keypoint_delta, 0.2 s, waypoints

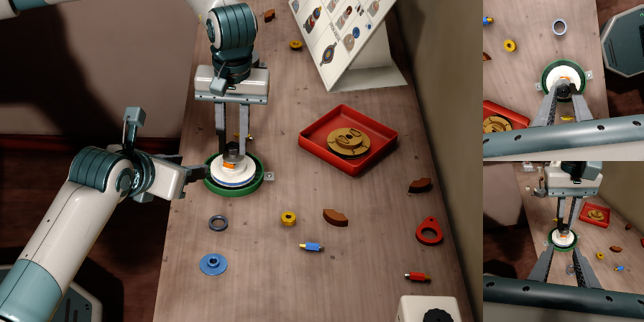R -87 806 908, 39 57 72, 88 0 -48, 40. L -13 871 1042, 0 100 0, -99 0 12, 28. Base. Camera 951, 0 66 75, 100 0 0

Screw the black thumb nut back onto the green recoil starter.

R500500500 L500500500533500509468500492 B500500500
